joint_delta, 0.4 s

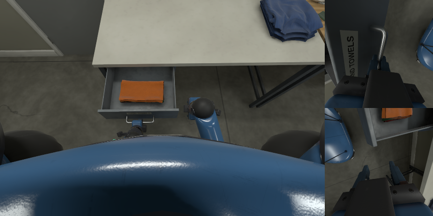R joints -22 -21 140 -8 -101 -70, 341 -140 851, 34 0 -94, 94 0 34, 59. L joints -40 -34 115 -28 -54 -38, 316 130 700, 60 0 -80, -80 -1 -60, 12. Torso joints 625. Base. Head 0 69. Camera 86 0 1525, 36 0 -93, 0 -100 0

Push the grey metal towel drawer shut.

R500501499500500500500 L511505497506504484488 B500500500
